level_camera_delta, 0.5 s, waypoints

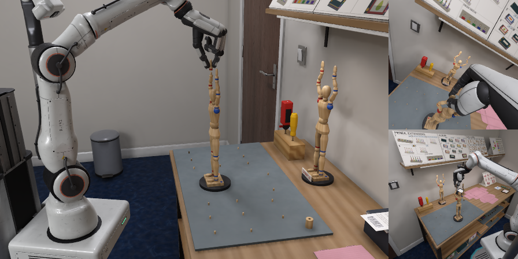R 51 235 1275, 4 99 12, 100 -4 0, 0, tips 20 54 176, 24 78 178, 9 64 89, -15 61 79, -31 60 72. Camera 697, -1 35 94, 100 3 0

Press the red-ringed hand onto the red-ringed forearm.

R500510502500503499500t501506498i501493498m500500501r500501500l501500500
